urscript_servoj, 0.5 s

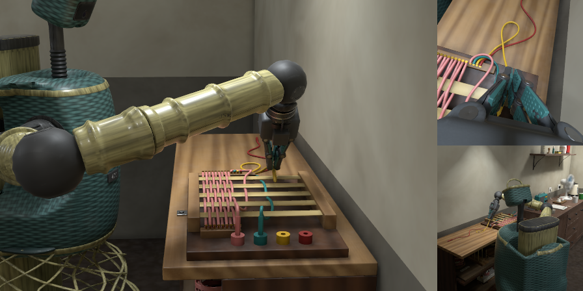R joints 109 50 89 101 -48 -83 -58, 688 -135 80, -19 51 -84, 94 35 0, 4. Torso joints 366. Base. Camera 925 -1334 432, -28 92 -26, 96 29 0
servoj([1.8944, 0.8781, 1.5502, 1.7577, -0.8363, -1.4485, -1.0084])
rq_move(245)
set_torso([0.366])
set_base([0.000, 0.000, 0.0000])

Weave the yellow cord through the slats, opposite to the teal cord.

servoj([1.8048, 0.9294, 1.6131, 1.7217, -0.6870, -1.4022, -1.1049])
rq_move(255)
set_torso([0.365])
set_base([0.000, 0.000, 0.0001])
